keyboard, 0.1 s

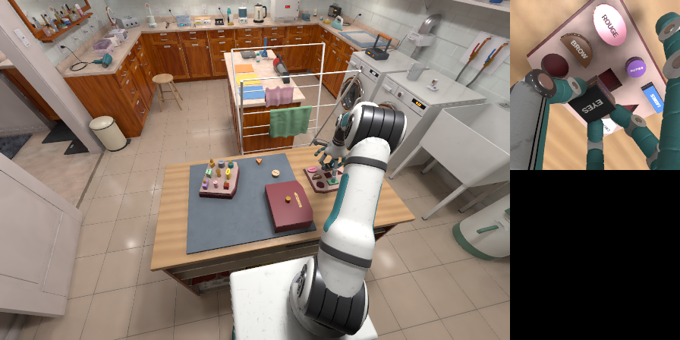R 377 728 663, 0 100 -2, 97 1 23, 34, tips 0 -27 147, 89 -29 145, 14 19 145, -14 19 145, -99 -32 140. Base. Camera 839, 0 76 65, 100 0 0

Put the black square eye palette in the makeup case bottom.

> d6 f17 w2 x15
